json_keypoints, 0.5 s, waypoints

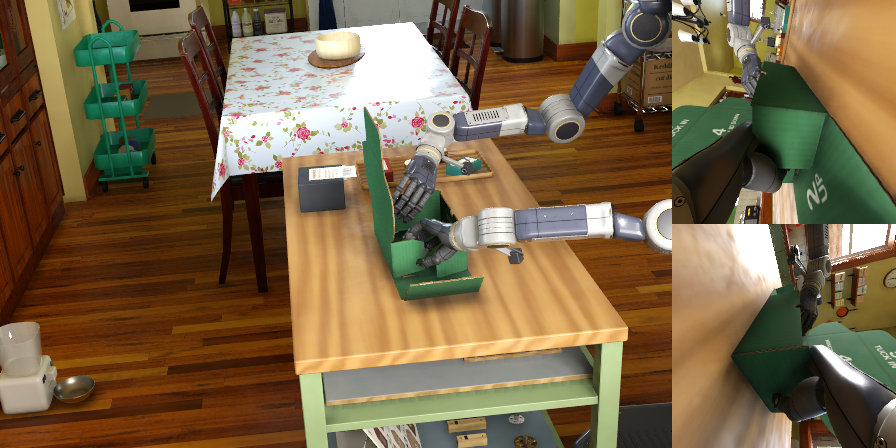R 647 -92 41, 62 23 -75, -11 97 21, 15, tips 16 34 124, 21 64 125, 4 64 125, -12 64 122, -28 64 109. L 640 136 27, 68 -13 -73, -6 97 -22, 0, tips 20 -55 114, 23 -65 125, 4 -70 125, -12 -71 122, -28 -73 109. Base. Camera 778 1797 866, 1 -91 -40, -100 2 -7
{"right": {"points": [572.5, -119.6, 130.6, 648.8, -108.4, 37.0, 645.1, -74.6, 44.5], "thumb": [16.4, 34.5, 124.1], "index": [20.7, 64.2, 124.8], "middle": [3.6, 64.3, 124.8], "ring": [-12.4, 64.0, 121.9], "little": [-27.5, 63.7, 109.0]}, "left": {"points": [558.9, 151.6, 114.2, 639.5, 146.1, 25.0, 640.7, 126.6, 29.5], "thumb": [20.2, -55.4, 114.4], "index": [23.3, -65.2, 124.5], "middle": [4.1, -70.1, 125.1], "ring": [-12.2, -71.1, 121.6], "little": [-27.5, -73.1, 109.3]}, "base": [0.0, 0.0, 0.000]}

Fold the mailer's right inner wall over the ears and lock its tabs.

{"right": {"points": [572.8, -121.7, 121.0, 648.2, -102.9, 29.0, 646.2, -83.5, 33.5], "thumb": [24.5, 51.1, 118.7], "index": [20.3, 55.9, 122.4], "middle": [4.6, 56.5, 121.8], "ring": [-11.9, 55.8, 118.8], "little": [-29.1, 63.8, 109.1]}, "left": {"points": [557.0, 149.4, 107.1, 638.8, 144.0, 19.0, 639.8, 124.5, 23.3], "thumb": [21.5, -65.9, 107.5], "index": [21.4, -49.4, 118.7], "ring": [-12.2, -70.9, 121.5], "little": [-27.3, -73.6, 109.3]}, "base": [0.0, 0.1, 0.000]}
